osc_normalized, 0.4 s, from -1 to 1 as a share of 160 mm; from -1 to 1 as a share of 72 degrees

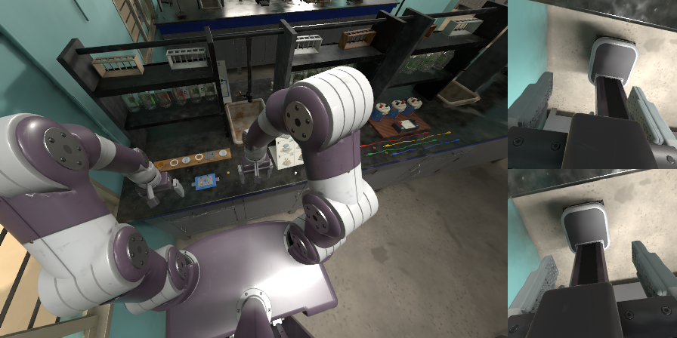R 335 -103 313, 0 0 -100, 0 -100 0, 94. L 340 237 303, 0 0 -100, 0 -100 0, 94. Base. Camera 9 -16 899, 52 -13 -84, -24 -97 0

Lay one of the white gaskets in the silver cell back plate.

[-0.001, -0.003, -0.047, 0.000, 0.000, 0.000, -1.00, -0.003, -0.003, -0.049, 0.000, 0.000, 0.000, -1.00, 0.000, 0.000, 0.000]
